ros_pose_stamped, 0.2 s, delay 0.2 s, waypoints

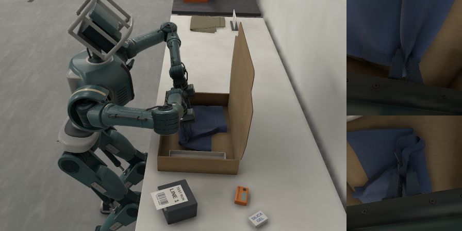R 404 -49 837, 26 0 -97, -97 -1 -26, 9. L 399 145 840, 26 1 -97, -97 -1 -26, 8. Base. Camera 409 -1174 1811, -5 79 -61, 100 7 1
right_pose: {position: {x: 0.4038, y: -0.0495, z: 0.8371}, orientation: {x: -0.705, y: 0.697, z: -0.093, w: 0.091}}
right_gripper: {position: 0.0089}
left_pose: {position: {x: 0.3990, y: 0.1448, z: 0.8400}, orientation: {x: -0.704, y: 0.698, z: -0.090, w: 0.093}}
left_gripper: {position: 0.0078}
base: {forward: 0.0000, left: 0.0000, turn_left: 0.000}

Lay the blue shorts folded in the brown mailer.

right_pose: {position: {x: 0.3998, y: -0.0498, z: 0.8451}, orientation: {x: -0.707, y: 0.695, z: -0.093, w: 0.092}}
right_gripper: {position: 0.0047}
left_pose: {position: {x: 0.3949, y: 0.1465, z: 0.8460}, orientation: {x: -0.707, y: 0.695, z: -0.091, w: 0.092}}
left_gripper: {position: 0.0041}
base: {forward: -0.0002, left: 0.0003, turn_left: 0.000}
